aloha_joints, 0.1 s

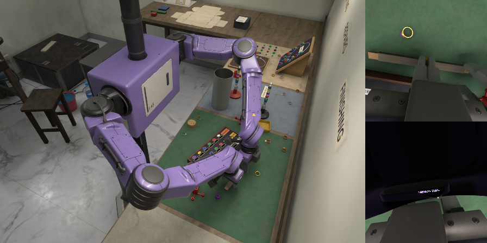R joints 87 31 67 99 -78 -60 8, 474 -41 50, 6 25 -97, 97 -22 0, 45. L joints 98 16 56 89 -68 -65 75, 513 42 59, 10 -3 -99, -22 -97 0, 5. Torso joints 799. Base. Camera 563 -606 930, -34 62 -70, 88 47 -1
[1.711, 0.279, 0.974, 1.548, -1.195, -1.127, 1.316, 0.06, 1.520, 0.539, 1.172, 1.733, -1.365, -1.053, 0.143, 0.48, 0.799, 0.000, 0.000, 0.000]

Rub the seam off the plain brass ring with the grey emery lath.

[1.682, 0.271, 0.972, 1.527, -1.217, -1.115, 1.320, 0.00, 1.498, 0.529, 1.168, 1.712, -1.380, -1.037, 0.122, 0.48, 0.798, 0.000, 0.000, 0.000]
